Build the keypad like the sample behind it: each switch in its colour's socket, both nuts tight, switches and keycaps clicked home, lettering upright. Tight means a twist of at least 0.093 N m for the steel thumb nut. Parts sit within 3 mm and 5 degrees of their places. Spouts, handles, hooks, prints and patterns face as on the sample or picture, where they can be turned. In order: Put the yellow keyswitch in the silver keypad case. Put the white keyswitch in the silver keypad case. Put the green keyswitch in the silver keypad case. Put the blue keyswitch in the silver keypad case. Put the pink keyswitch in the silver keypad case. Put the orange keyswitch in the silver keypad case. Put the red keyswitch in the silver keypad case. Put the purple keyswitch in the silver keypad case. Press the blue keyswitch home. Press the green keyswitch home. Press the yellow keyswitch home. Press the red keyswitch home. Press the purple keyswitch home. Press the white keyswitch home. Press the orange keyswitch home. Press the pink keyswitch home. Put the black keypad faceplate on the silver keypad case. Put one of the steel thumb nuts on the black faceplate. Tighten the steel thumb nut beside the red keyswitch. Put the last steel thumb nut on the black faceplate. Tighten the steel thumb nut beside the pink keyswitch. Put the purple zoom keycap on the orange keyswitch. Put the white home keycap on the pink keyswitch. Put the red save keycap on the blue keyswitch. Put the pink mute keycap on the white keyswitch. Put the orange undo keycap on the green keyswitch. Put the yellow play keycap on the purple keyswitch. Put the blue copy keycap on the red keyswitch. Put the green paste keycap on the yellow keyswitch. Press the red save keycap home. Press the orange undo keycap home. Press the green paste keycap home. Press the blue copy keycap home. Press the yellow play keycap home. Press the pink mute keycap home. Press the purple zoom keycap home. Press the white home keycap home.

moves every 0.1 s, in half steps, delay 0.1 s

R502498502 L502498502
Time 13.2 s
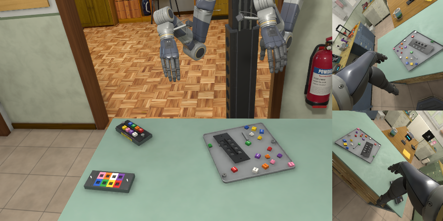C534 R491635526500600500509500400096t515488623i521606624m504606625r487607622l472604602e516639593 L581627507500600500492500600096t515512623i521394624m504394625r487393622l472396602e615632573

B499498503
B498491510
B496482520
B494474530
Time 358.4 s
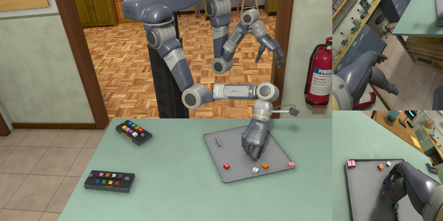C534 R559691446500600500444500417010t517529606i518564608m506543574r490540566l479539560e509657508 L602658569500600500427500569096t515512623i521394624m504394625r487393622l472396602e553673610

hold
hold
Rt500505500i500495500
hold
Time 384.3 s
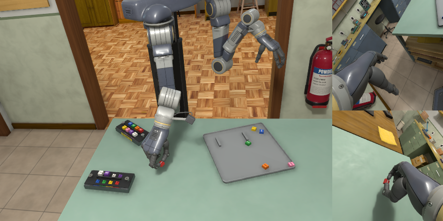C534 R464677432500600500430500428005t518532607i518559609m507545563r490543556l478542551e479668516 L602658569500600500427500569096t515512623i521394624m504394625r487393622l472396602e553673610

R383498496500566500500
R385498496500564502500
R385498496500564502500
R385498496500564502500
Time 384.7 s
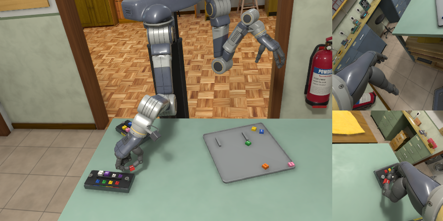C534 R438677430500600500404500471005t518532607i518559609m507545563r490543556l478542551e475663506 L602658569500600500427500569096t515512623i521394624m504394625r487393622l472396602e553673610

R385500496500564502500
R396508497500558500500
R416518498500546500500
R444522500500530502500
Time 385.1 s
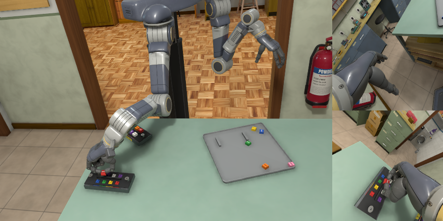C534 R416679429501600501401501515005t518532607i518559609m507545563r490543556l478542551e469653494 L602658569500600500427500569096t515512623i521394624m504394625r487393622l472396602e553673610

R474518502498514502500
R494510502
hold
R500498502500500500500
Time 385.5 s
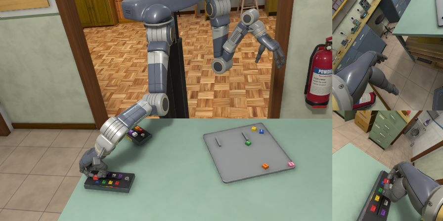C534 R412682428500600500402500521005t518532607i518559609m507545563r490543556l478542551e468652493 L602658569500600500427500568096t515512623i521394624m504394625r487393622l472396602e553673610

hold
hold
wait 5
R500500502500502500500
R500502502500504500500
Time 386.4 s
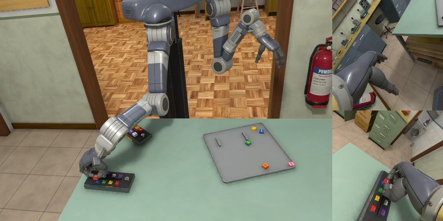C534 R412682428500600500402500521005t518532607i518559609m507545563r490543556l478542551e468652493 L602658569500600500427500569096t515512623i521394624m504394625r487393622l472396602e553673610

R500506502500504500500t499506497i502492495
R500510502
R500510502500502500500
R500510504
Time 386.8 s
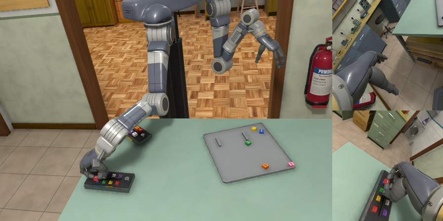C534 R412684428500600501403500524005t517532607i519559608m507545563r490543556l478542551e468652493 L602658569500600500427500569096t515512623i521394624m504394625r487393622l472396602e553673610

R500506502
R500502502
hold
hold
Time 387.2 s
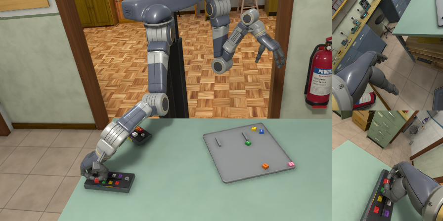C534 R412685428500600501403500524005t517532607i519559608m507545563r490543556l478542551e468652493 L602658569500600500427500569096t515512623i521394624m504394625r487393622l472396602e553673610

Rt500503498i500496498
Rt500499500i500499500
Rt500498500i500502500
Rt500496501i500503500
Rt500496500i500504500
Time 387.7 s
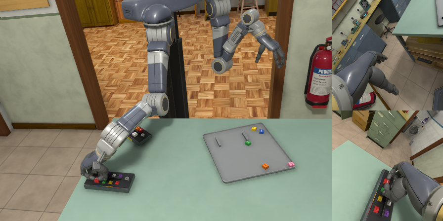C534 R412685428500600501403500524006t517531607i519560608m507545563r490543556l478542551e468652493 L602658569500600500427500569096t515512623i521394624m504394625r487393622l472396602e553673610

Rt500499500i499504500m500499504r500498504l501498502
Rm500499506r500499503l500499503
Ri499501499m500500506r500498507l501498505
Rm500500506r500500504l500499503
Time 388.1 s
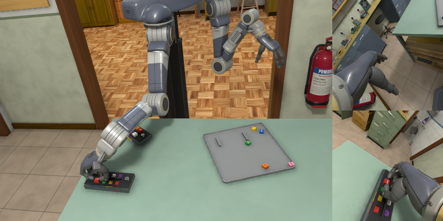C534 R412685428500600501403500524010t517529607i518564608m507544567r490542559l478541553e468652493 L602658569500600500427500569096t515512623i521394624m504394625r487393622l472396602e553673610

Rm500500505r500500504l501498504
Rm500499504r500500502
Rr500500502l501499503
Rr500500502
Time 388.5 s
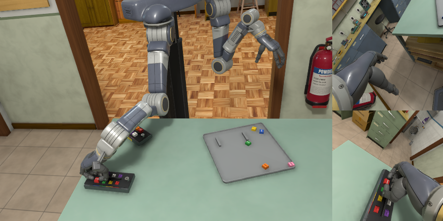C534 R412685428500600501403500524010t517529607i518564608m507543573r490541564l479539558e468652493 L602658569500600500427500569096t515512623i521394624m504394625r487393622l472396602e553673610

R500494502r500500502
R502486504r500499501
R506472504m499500501r500499501
R516458503
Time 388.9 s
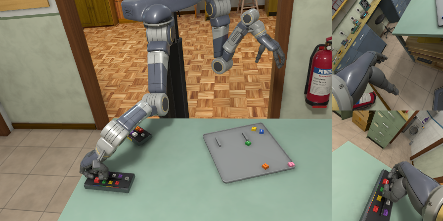C534 R413681428500600501403500524009t517529607i518564608m506543574r490540566l479539559e468652492 L602658569500600500427500569096t515512623i521394624m504394625r487393622l472396602e553673610

R524460502
R530478504
R526492504
R518498503
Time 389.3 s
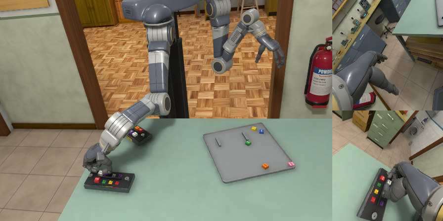C534 R419677429500600501403500524009t517529607i518564608m506543574r490540566l479539559e470652492 L602658569500600500427500569096t515512623i521394624m504394625r487393622l472396602e553673610

hold
R502498502
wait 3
Rt501499500i500501502
Rt501493508i498509511
Rt501478516i497525517
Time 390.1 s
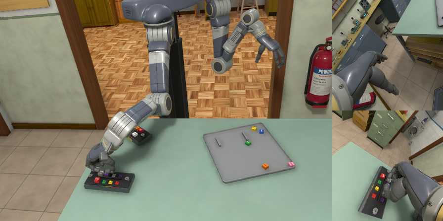C534 R420677428500600501403500524010t518529607i517565609m506543574r490540566l479539559e471652492 L602658569500600500427500569096t515512623i521394624m504394625r487393622l472396602e553673610

Rt499468516i497533513
Rt500470509i500527505
Rt498478501i501514500
Rt498489499i501508499
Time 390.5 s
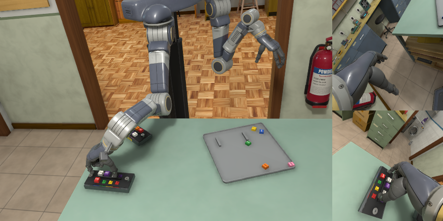C534 R420677428500600501403500524061t518496625i515600625m506543574r490540566l479539559e471652492 L602658569500600500427500569096t515512623i521394624m504394625r487393622l472396602e553673610

hold
hold
hold
R512494503500496500500t500508501i500492502
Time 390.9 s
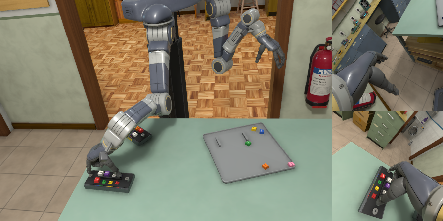C534 R420677428500600501403500524071t516488623i515606624m506543574r490540566l479539559e471652492 L602658569500600500427500569096t515512623i521394624m504394625r487393622l472396602e553673610

R530490504500490500500t500516501i500489502
R567486505500478500500i500489501
R599484507500468500500t500512500i500488500
R617488506500462500500t499513500i499489500e533532538
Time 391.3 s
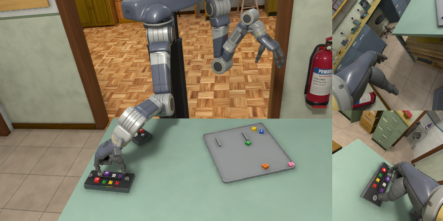C534 R437674429500600501400500505046t516506624i515590626m506543574r490540566l479539559e476656497 L602658569500600500427500568096t515512623i521394624m504394625r487393622l472396602e553673610

R623494508500458500500t500515500i500489500
R623498508500458500500t500513500i500489500
R623498506500458498500t500510500i500489500
R623498506500458498500t500508500i500488500
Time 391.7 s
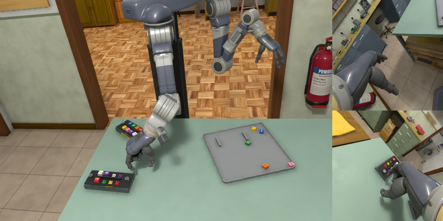C534 R465674430500600500404500472024t515521624i515576626m506543574r490540566l479539559e483662505 L602658569500600500427500569096t515512623i521394624m504394625r487393622l472396602e553673610

R625498508500460500500t500508500i500487500
R625498508500460500500t500500499i500496499
R625498508500458498500t501506498i501492498m500500498r500500498l500501499
R623498506500458498500t499500500i500499500m500501500r499500500l500501500
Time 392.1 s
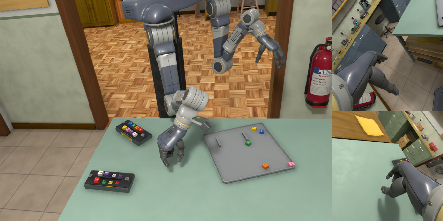C534 R489674432499600500415499447015t515525624i515568625m506543574r490540566l479539559e489664509 L602658569500600500427500569096t515512623i521394624m504394625r487393622l472396602e553673610

R623498506500458498500t500503500i500495500r500500499
R623498506500458498500t500506499i500493499m500500498r500500498l500500498
R623498506500458500500t500501500i499499500m500500501r500500501l500500501
R623498506500460500500t500501500i500499500r500500501l500500501e525488486
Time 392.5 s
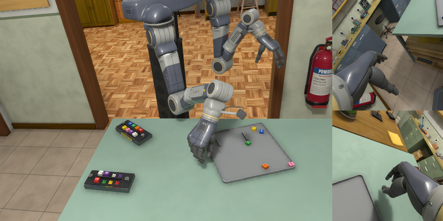C534 R517674433499600500437500422007t515530623i516561624m506543573r490540564l478539558e495663509 L602658569500600500427500569096t515512623i521394624m504394625r487393622l472396602e553673610

R623498506500460498500t500504500i500496499m500500499r500501500l501500500
R623498506500458498500t500499501i500499500m500500501r500500501l501500500
R623498506500458498500i500503501
R623498508500458498500i499505501
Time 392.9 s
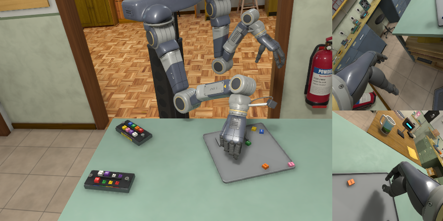C534 R545674434499600500464500407008t515530624i516562625m506543574r490540566l479539559e502659506 L602658569500600500427500568096t515512623i521394624m504394625r487393622l472396602e553673610

R623498508500458498500
R623500506500458498500
R619506504500460498500
R600522503498466498500
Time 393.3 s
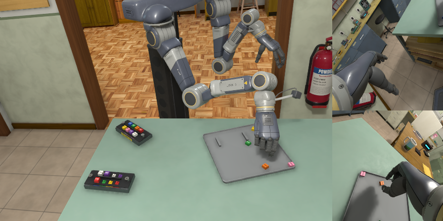C534 R572675436499600501496501400011t515528624i515565625m506543575r490540566l479539559e512652503 L602658569500600500427500569096t515512623i521394624m504394625r487393622l472396602e553673610

R577536505498474498500
R542534503500484498500
R514524501
R500512498
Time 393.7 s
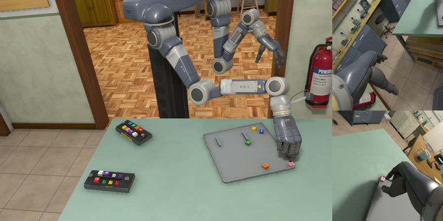C534 R584682436500600500509500400011t515528624i515565625m506543575r490540566l479539559e516649503 L602658569500600500427500569096t515512623i521394624m504394625r487393622l472396602e553673610

hold
hold
hold
R498498502
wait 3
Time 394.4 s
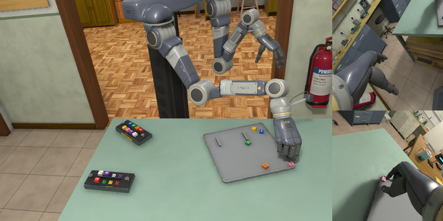C534 R584682436500600500509500400011t515528624i515565625m506543575r490540566l479539559e516650503 L602658569500600500427500569096t515512623i521394624m504394625r487393622l472396602e553673610

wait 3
R498502502
R498504502
R498510502
R498514502
R498514502
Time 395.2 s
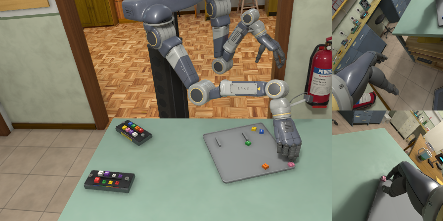C534 R584684436500600500509500400011t515528624i515565625m506543575r490540566l479539559e515650504 L602658569500600500427500569096t515512623i521394624m504394625r487393622l472396602e553673610

R498508502
R496502506
R493502513
R489502519
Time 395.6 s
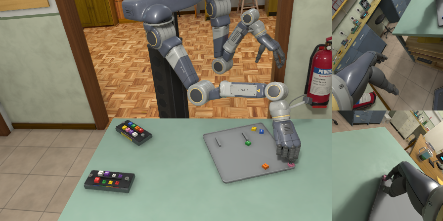C534 R583686437500600500509500400011t515528624i515565625m506543575r490540566l479539559e514651504 L602658569500600500427500569096t515512623i521394624m504394625r487393622l472396602e553673610

R488502523
R487502521i500501501
R491502515
R495502508
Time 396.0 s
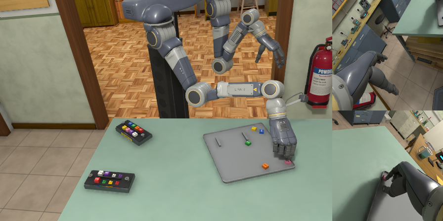C534 R581685441500600500509500400011t515528624i515565626m506543575r490540566l479539559e512654506 L602658569500600500427500569096t515512623i521394624m504394625r487393622l472396602e553673610

R496500504i500501500
R496494504
R496486502i500500499
R498482500
